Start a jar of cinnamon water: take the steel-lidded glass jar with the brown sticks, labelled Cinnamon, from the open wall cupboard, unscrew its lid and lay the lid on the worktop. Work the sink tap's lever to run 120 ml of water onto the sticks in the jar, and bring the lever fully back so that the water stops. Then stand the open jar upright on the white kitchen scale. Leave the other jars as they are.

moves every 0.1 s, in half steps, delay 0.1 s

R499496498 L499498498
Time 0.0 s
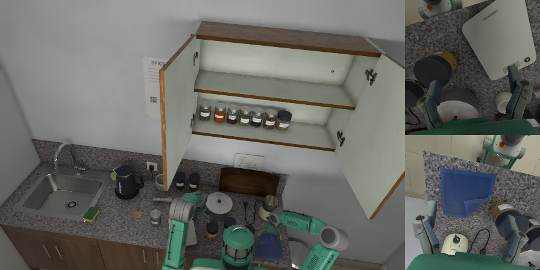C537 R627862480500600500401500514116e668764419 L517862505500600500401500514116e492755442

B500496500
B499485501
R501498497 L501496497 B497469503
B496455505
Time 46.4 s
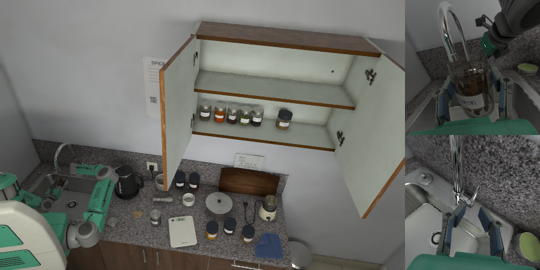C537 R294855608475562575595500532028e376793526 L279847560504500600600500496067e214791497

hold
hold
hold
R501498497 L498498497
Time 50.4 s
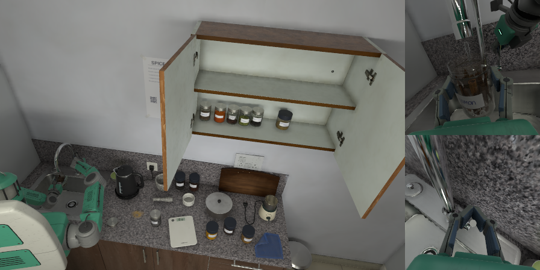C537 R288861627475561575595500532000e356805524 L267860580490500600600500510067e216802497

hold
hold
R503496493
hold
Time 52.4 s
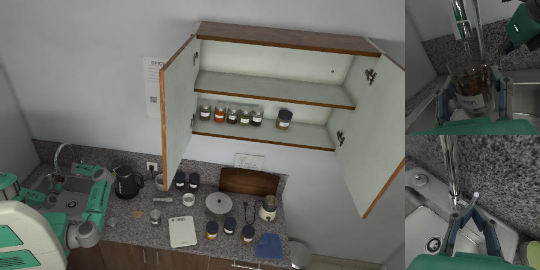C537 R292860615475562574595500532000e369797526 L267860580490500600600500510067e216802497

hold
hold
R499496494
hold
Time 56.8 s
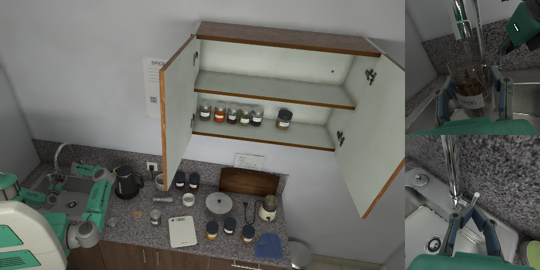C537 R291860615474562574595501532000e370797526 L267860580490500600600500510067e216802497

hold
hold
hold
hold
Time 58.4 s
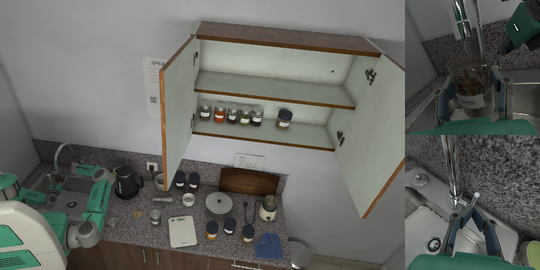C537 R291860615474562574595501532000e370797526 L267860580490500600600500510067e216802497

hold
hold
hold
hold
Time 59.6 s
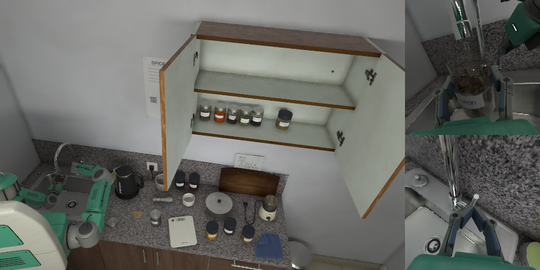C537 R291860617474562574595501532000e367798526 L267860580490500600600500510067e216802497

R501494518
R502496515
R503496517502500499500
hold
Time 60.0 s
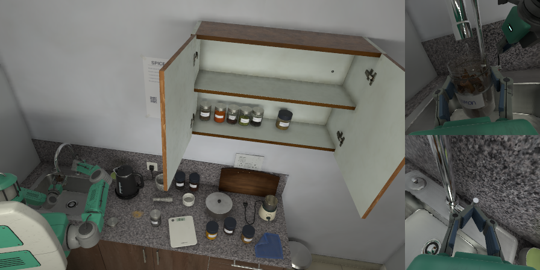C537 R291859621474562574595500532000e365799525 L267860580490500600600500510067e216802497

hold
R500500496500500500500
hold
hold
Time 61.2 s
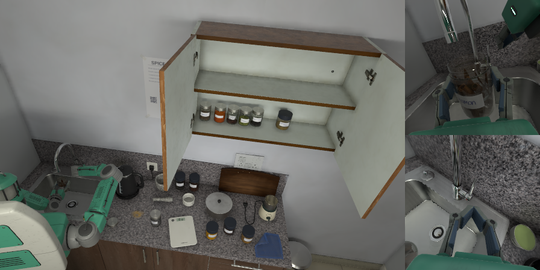C537 R301851597474562574594500533000e387785524 L278858566493501600600500507067e220802498

R557458408487496494500e575454477 L529462432502526499500
R559456411487496494500e576454471 L525452432502532499500
R563458414485496495500e571456467 L522448431502536499500
R563458414484496493500e571458463 L523446433501536502500
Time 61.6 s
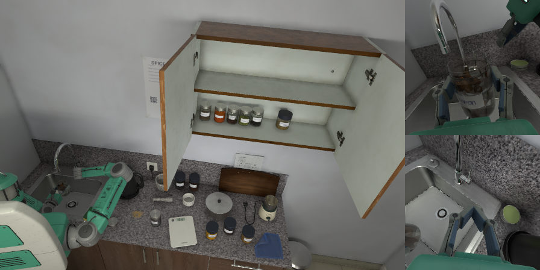C537 R316842577474570566593500536000e404775518 L285849550518500598598499482067e214792497

R565458413484496493500e571462458 L525446432501536502500
R565456413487496494500e573468454 L522450436502534499500
R563456414487494494500e571472451 L512468458502522499500
R564458416486494492500e569476448 L502486485
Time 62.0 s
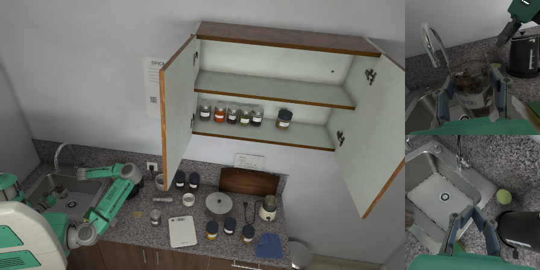C537 R328834561475576560592500539000e420768508 L289841539536500593593500464067e209782494

R564458416484496493500e569482443
R564458416485496495500e569490440
R563456414485496495500e567496437
R559458416487496494500e562502440
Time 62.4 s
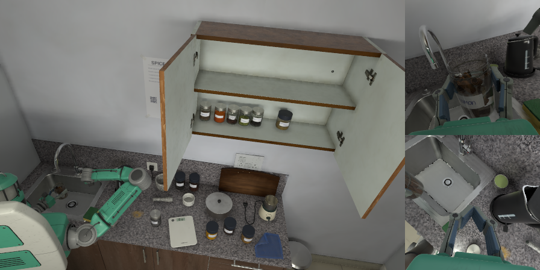C537 R342826544476582551591500542000e435766495 L289841539536500593593500464067e209782494

R536474446
R511488479496498498500
hold
hold
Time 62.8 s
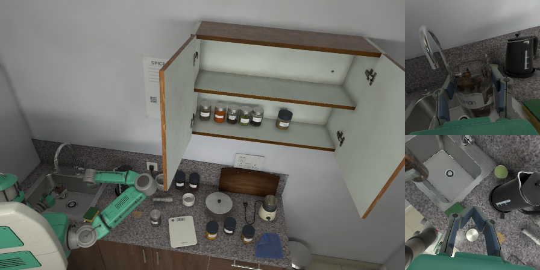C537 R347823538477585548590500544000e440766490 L289841540536500593593500464067e209782494

hold
hold
B500498500
B498494498
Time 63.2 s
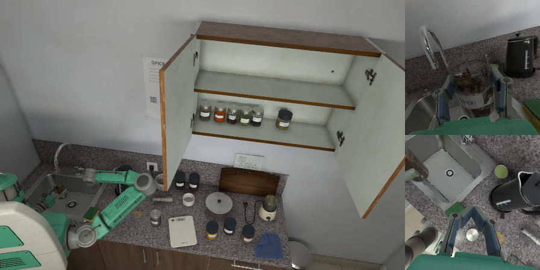C537 R347823537477585548590500544000e441766490 L289841539536500593593500464067e209782494

B496487496
L505494497500500500500 B493479494
B491471492
B489464490
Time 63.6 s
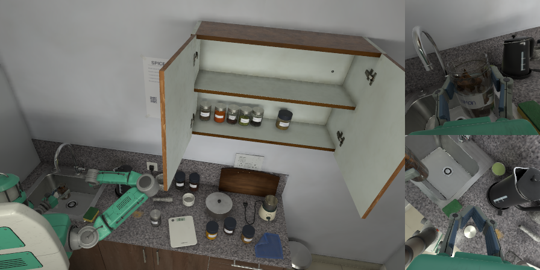C537 R356823535478585548591499542000e451766486 L298841538538500592592499462067e219782494

B487459488
B485454486
R505498497500500500500 B483449485
R500496496 L500496496 B482444483
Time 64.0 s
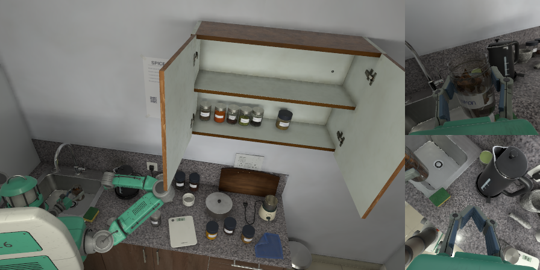C537 R382823531480585549592500539000e474767477 L325841536542500591591500458067e243782495

B481440482
B480437481
R503498498 B478434480
B477432480
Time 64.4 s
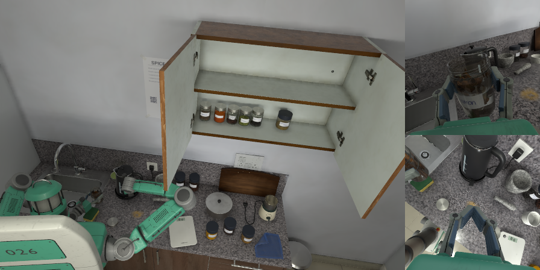C537 R416823523483585550594500533000e504766465 L359841531547500588588500453067e275782495

B477431480
B477430479
B477430479
B478432479
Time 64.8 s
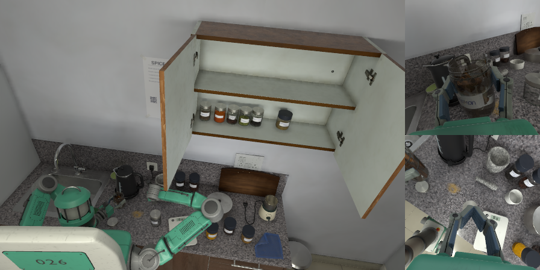C537 R454823511485585551596500528000e538766448 L397841523552500585585500448067e311782492

B479434480
B479437481
B480439482
B482443483
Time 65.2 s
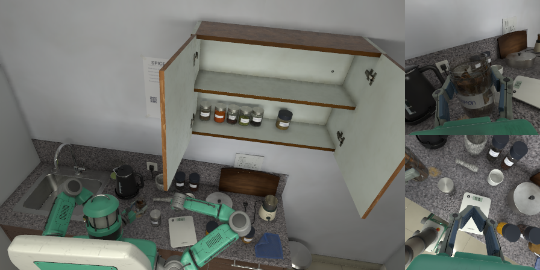C537 R488823498488585552598500522000e568766431 L432841514557500582582500443067e343782488

B483448484
B485453486
B487459488
B489465489
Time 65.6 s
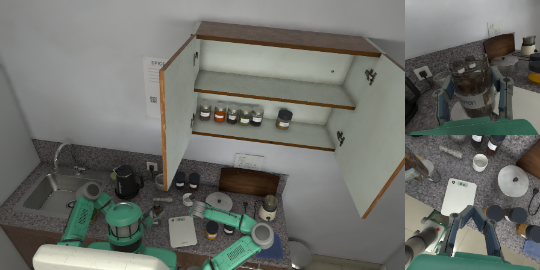C537 R513823488490585552598500518000e589765417 L458841505560500580580500440067e367782483

B491471491
B493478494
B495485496
B498493497
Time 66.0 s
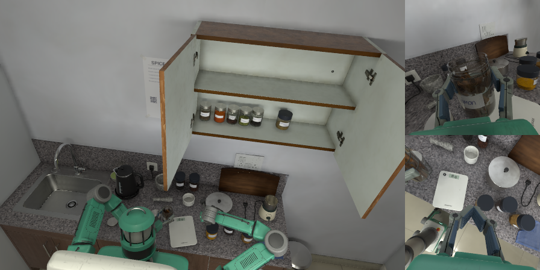C537 R525823482492585552599500516000e599765411 L471841501562500579579500438067e379782480

hold
hold
hold
hold
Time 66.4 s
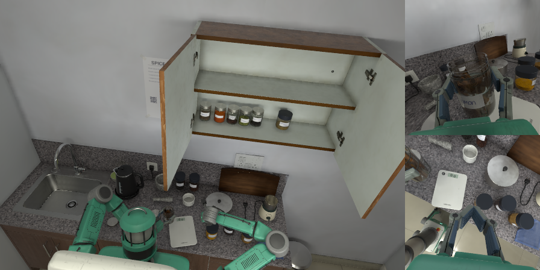C537 R524823482492585552599500516000e599765410 L469841501562500578578499438067e379782481

hold
hold
hold
hold
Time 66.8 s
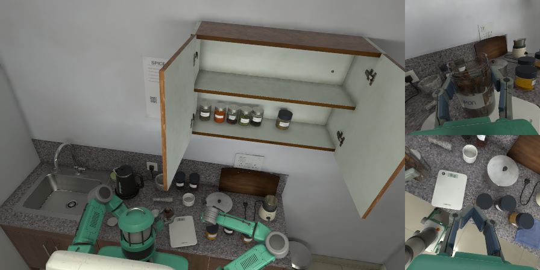C537 R525823482492585552599500515000e600766409 L471841501562500578578500438067e380782481

hold
R496496498 L503498498500498500500
L531506498500492500500
L561516497500484500500
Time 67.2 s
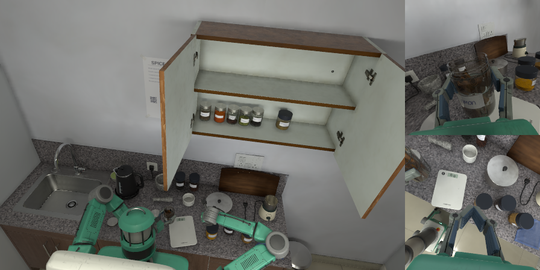C537 R525823482492585552599500515000e600766409 L473842501560500580580500440067e384784481

L576524495500480500500
L575530493500480500500
L559544493500484500500e579562488
L541558494500490500500e566560486
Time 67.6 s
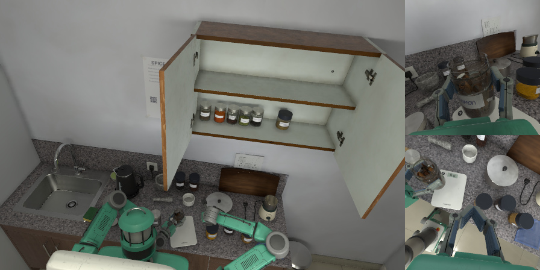C537 R525823482492585552599500515000e600766409 L489849500549500587587500451067e402796480

L520566498
L505568497
L496572498500500500500
L496564498
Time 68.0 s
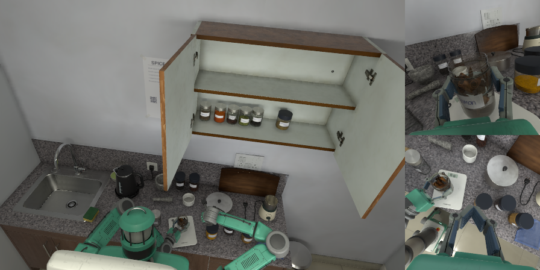C537 R525823482492585552599500516000e600765410 L492865500547500588588500453067e408808478

L496546498
L498528497
L499518498
L498516497
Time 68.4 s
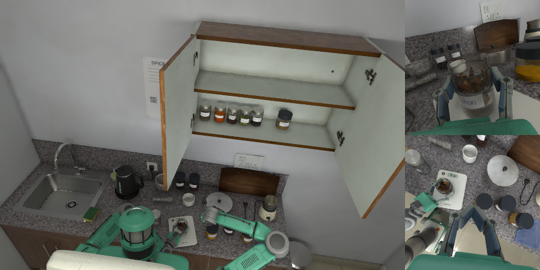C537 R525823482492585552599500516000e600765410 L492874500547500588588500453067e410815476

L496508498
hold
hold
hold
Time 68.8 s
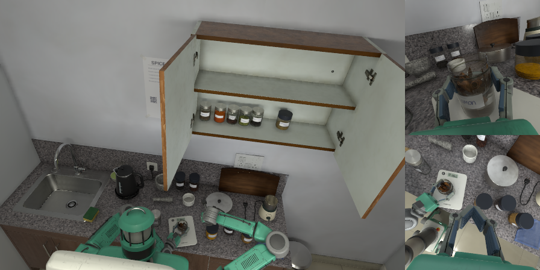C537 R525823482492585552599500516000e600765410 L492874500547500588588500453067e410815476

L497500499499500498527
L497496499499500498528
hold
L496496498502500499500
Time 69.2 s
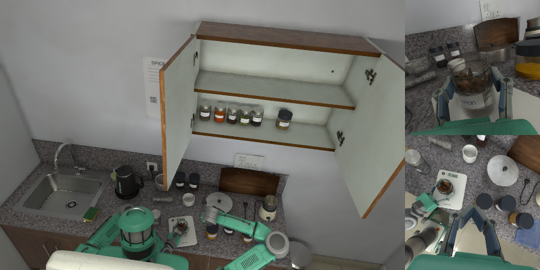C537 R525823482492585552599500516000e600765410 L492874500547501588588500453067e410815476

hold
hold
hold
L497496495
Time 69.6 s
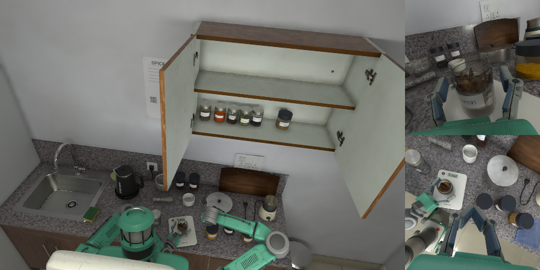C537 R525823482492585552599500516000e600765410 L492874500547500588588500453095e410815476

L485492474e503494501
L473488451e501492502
L467484440
L467478440
